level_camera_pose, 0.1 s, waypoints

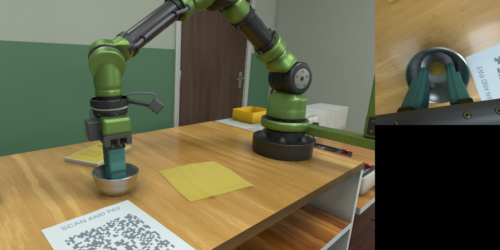R -135 230 520, 4 100 2, 47 0 -88, 30. Camera 264, 1 24 97, 100 -3 0
R466558380504600502547500412030

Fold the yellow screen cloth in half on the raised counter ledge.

R469545383503600502548500412030
